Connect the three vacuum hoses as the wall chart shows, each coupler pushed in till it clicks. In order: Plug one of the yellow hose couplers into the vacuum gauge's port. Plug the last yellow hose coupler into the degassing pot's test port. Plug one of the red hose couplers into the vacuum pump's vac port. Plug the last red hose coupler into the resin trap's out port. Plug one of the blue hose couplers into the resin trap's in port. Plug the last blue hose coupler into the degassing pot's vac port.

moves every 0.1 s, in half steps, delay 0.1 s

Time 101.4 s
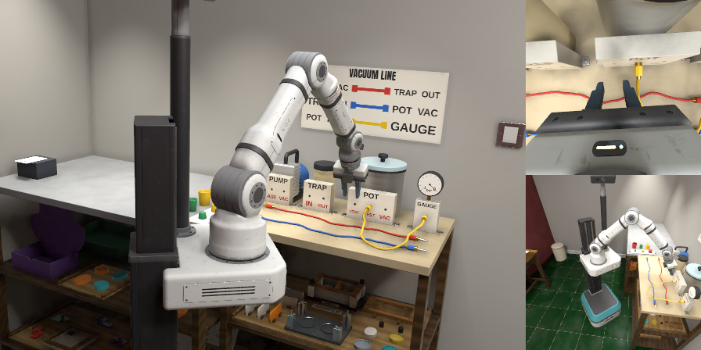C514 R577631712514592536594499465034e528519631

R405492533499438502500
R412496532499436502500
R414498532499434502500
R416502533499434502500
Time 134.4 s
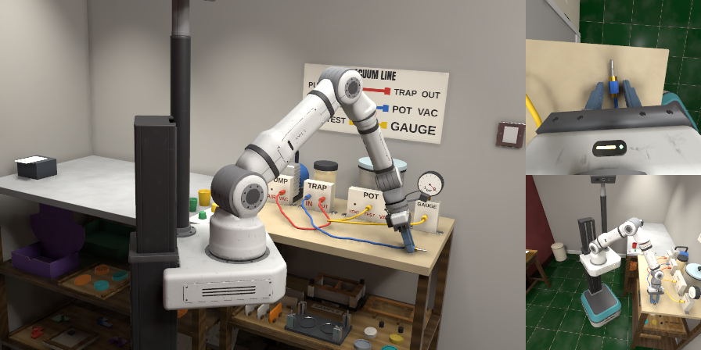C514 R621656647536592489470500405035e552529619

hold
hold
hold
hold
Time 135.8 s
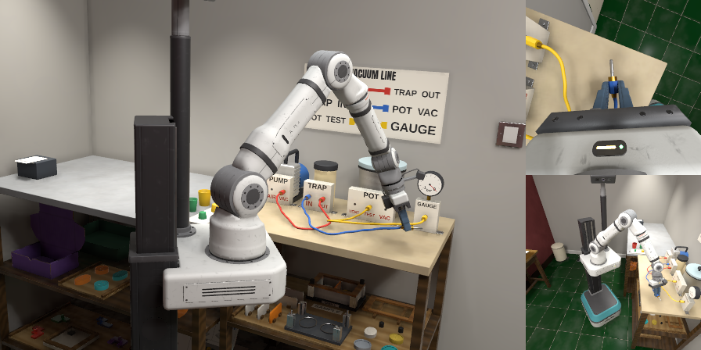C514 R616639654538592503509500400016e542517614

R472486544502438501500
R471492546502440501500
R471498546500438500500
R470502548500438500500
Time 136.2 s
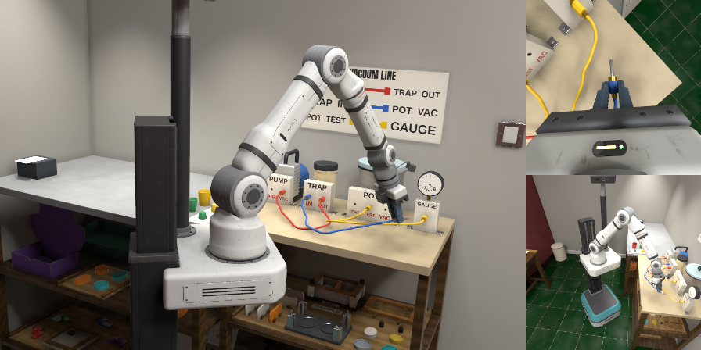C514 R611637663533592519549500413016e540515613

R474504550502438501500
R475504552502438501500
R478508567502440501500
R478512580500446500500
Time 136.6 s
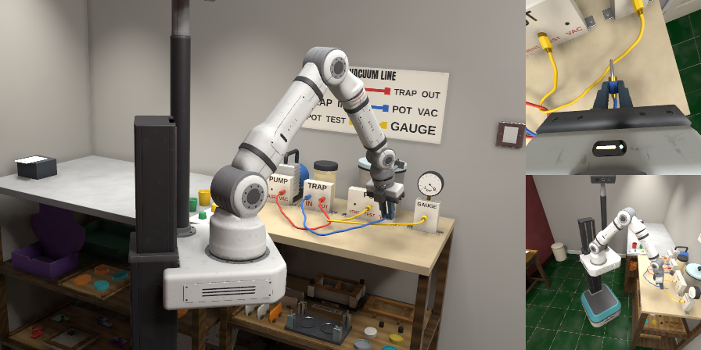C514 R606638674523592531580500440016e541517615

R491522592500464500500
R504526591500484500500
R512524573
R512516547
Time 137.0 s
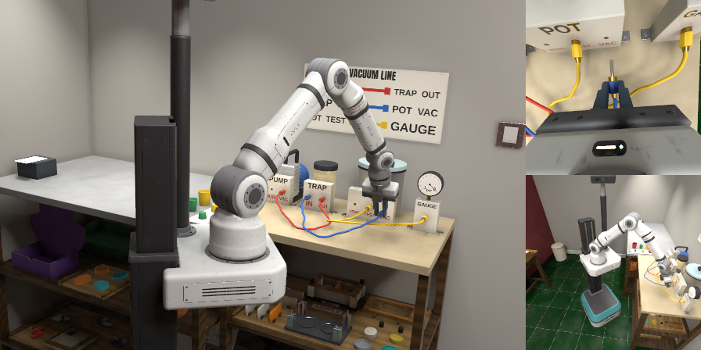C514 R605643691518593534589500454016e544526625

R508508521
hold
R502500501
R500498500
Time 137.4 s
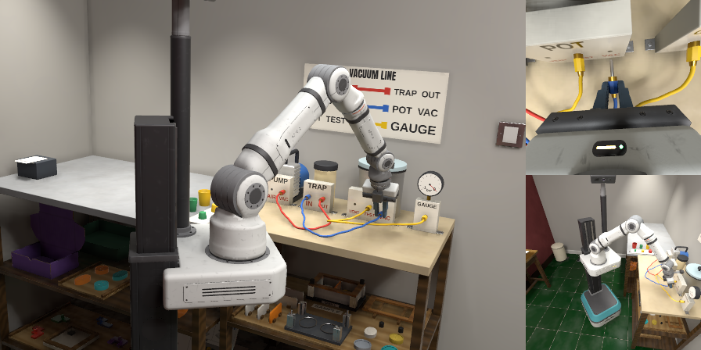C514 R607644694518592534588500453016e545528626

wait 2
R502500505500498500500
R506498511
R509500519
R510498522
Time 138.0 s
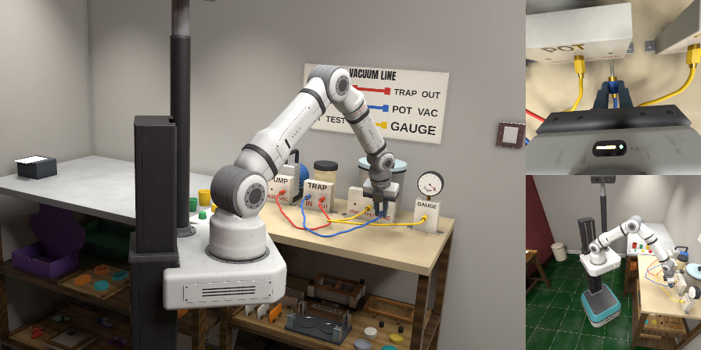C514 R607644696518592534589500454016e546529627

R513500525
R516498529
R517500531
R520500535
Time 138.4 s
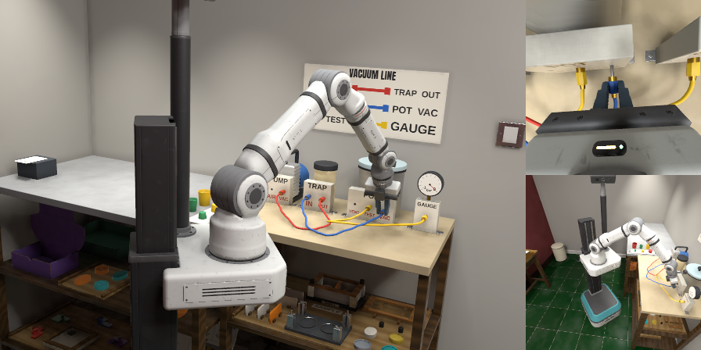C514 R610644701517593534589500454016e547533630

R522500540
R524500545
R524500545
hold
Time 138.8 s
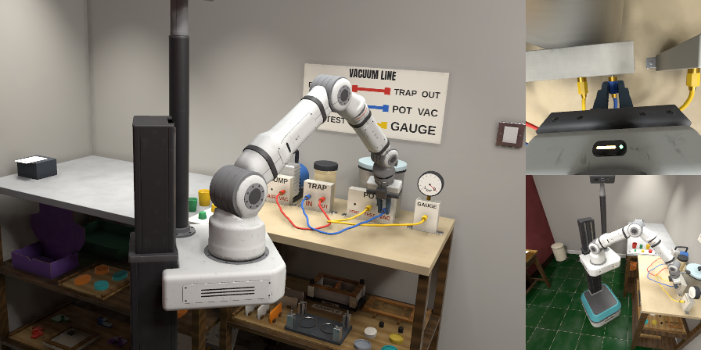C514 R611645704516593532589501454016e549537632

R512498523
R506498511
R503498503507500494500
R501498498
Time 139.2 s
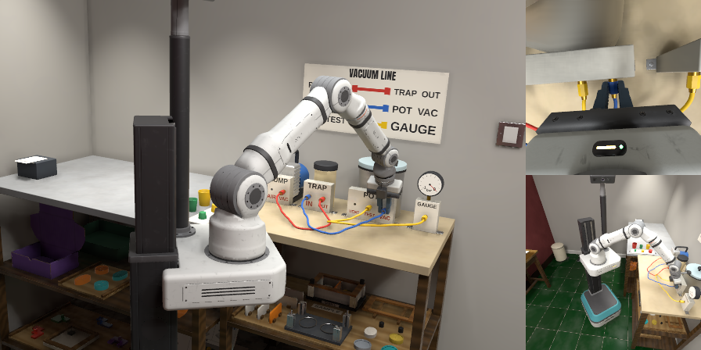C514 R611645704516593532589500455016e548535632

R499498497
hold
hold
R499498497503500499512
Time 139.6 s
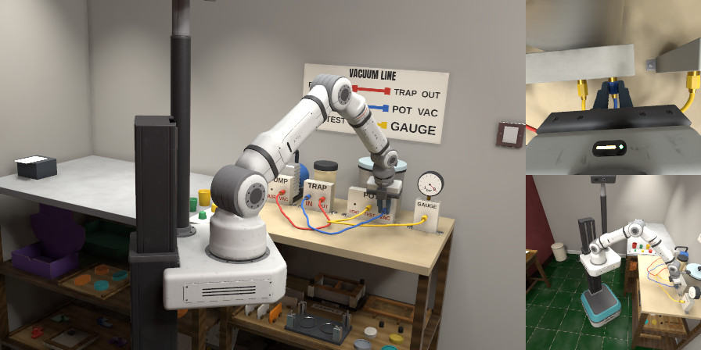C514 R611645704517593534589500455016e548535631

hold
hold
hold
R500496500500500500504
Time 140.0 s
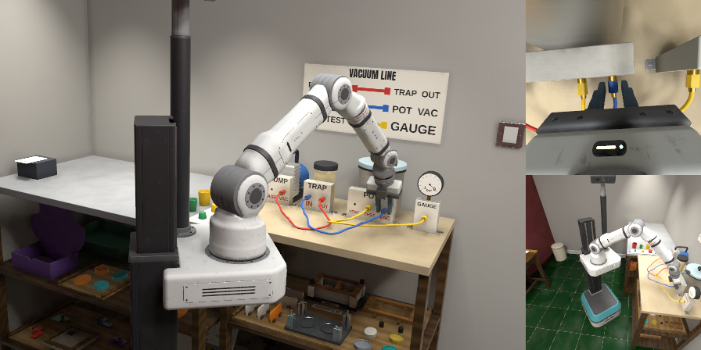C514 R611644704517592534589500455028e548534631

R498484495
R494466489
R486440477
R479420463500500500518
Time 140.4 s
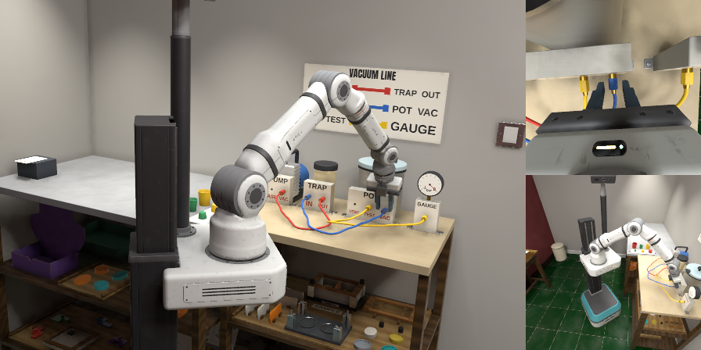C514 R610638702517592534589500455032e546530628

R473406447
R467406435500500500521
R464414432
R463428434
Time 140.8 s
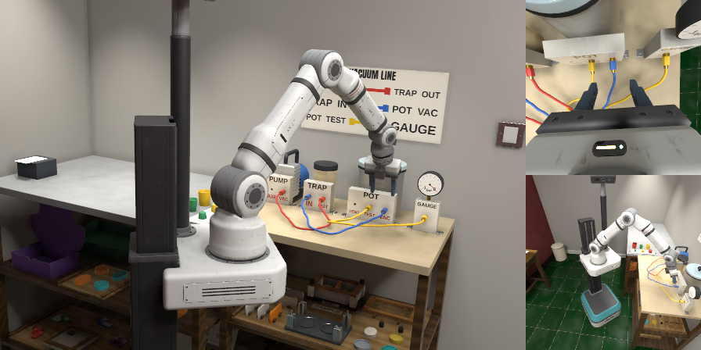C514 R604620690518592535589500455062e536514617

R472448449
R480468465
R490486483
hold
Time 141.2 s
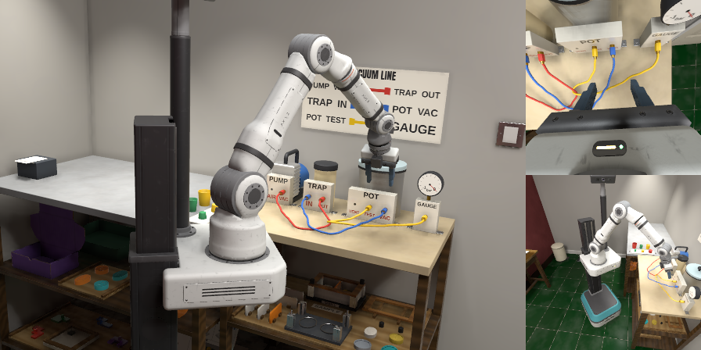C514 R600612682518592534589500455062e530508610

hold
hold
hold
hold
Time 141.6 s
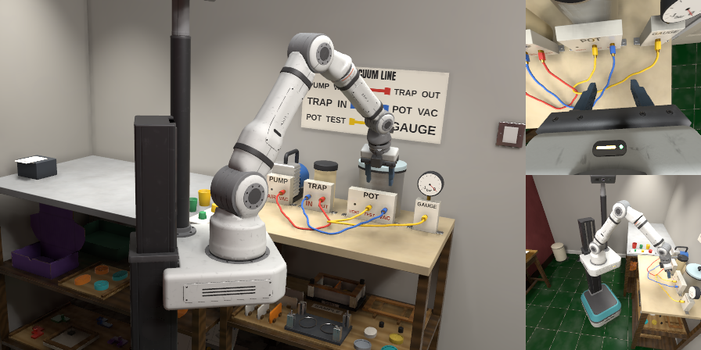C514 R600612682517592534589500455062e530508610

hold
hold
hold
hold
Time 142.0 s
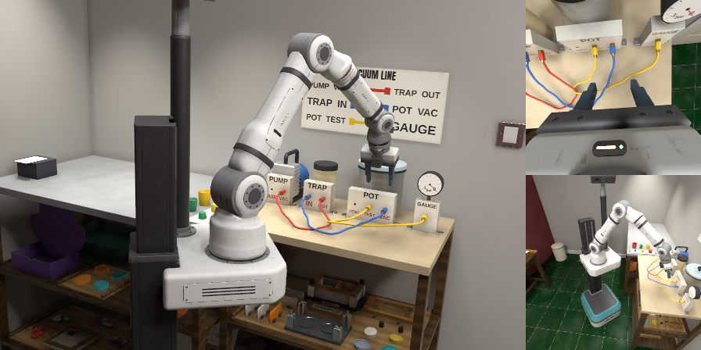C514 R600612682517592534589500455062e530508610

hold
hold
hold
hold
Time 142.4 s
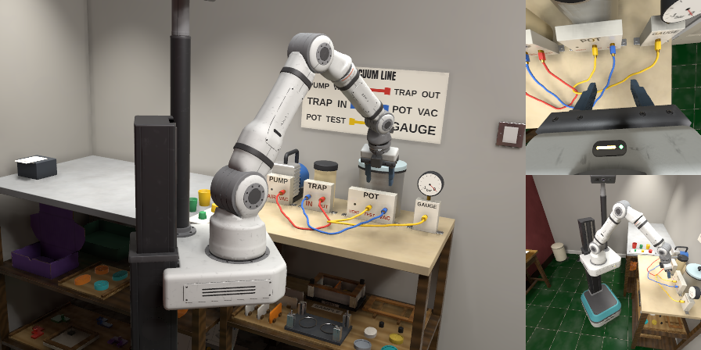C514 R600612682517592534589500455062e530508610

done
